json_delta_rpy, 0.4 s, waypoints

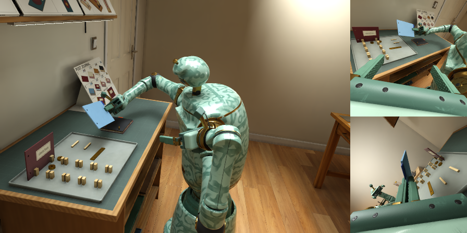R 542 -169 145, 37 92 13, 70 -19 -69, 3. L 301 308 245, 46 -83 -32, -87 -49 1, 110. Base. Camera 519 1095 632, -23 -90 -37, -97 21 11

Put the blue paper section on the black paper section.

{"right": {"position": {"x": -48.8, "y": -131.9, "z": -29.4}, "rotation": {"roll": -0.6, "pitch": 27.9, "yaw": 0.2}, "grip": 0.00}, "left": {"position": {"x": 0.4, "y": 0.2, "z": -0.1}, "rotation": {"roll": 0.1, "pitch": 0.0, "yaw": 0.0}}, "base": {"forward": -0.1, "left": 0.0, "turn_left": 0.0}}
